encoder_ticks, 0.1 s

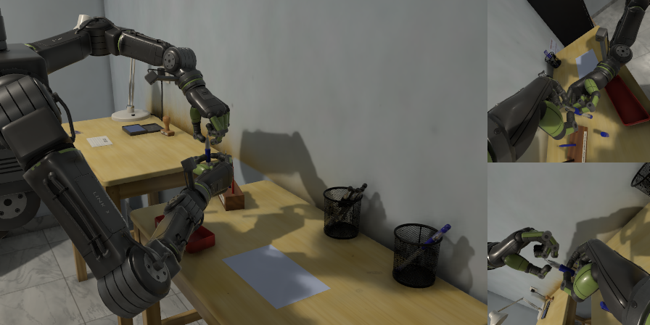R joints 21 36 -56 108 91 17 42, 463 7 162, 19 96 21, 98 -19 0, 2, tips 18 33 108, 19 55 108, 6 45 63, -10 43 56, -22 42 51. L joints 102 33 -104 102 106 -41 -10, 461 -1 192, 1 -6 -100, -27 96 -6, 12, tips 17 -28 106, 18 -66 108, 7 -43 74, -10 -40 65, -21 -39 59. Torso joints 363. Base. Camera -32 -1092 564, 45 83 -33, 88 -48 -2
2290,2454,1407,3276,3082,2243,2530,2,18,33,108,19,55,108,6,45,63,-10,43,56,-22,42,51,3213,2419,862,3208,3250,1586,1931,12,17,-28,106,18,-66,108,7,-43,74,-10,-40,65,-21,-39,59,363,0,0,2048

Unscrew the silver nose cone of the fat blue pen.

2413,2506,1284,3234,2863,2265,2853,0,18,40,105,21,45,101,6,45,63,-10,43,56,-21,42,51,3136,2396,957,3110,3386,1455,1630,12,17,-28,107,17,-67,108,6,-43,74,-10,-40,65,-21,-39,59,363,0,0,2048
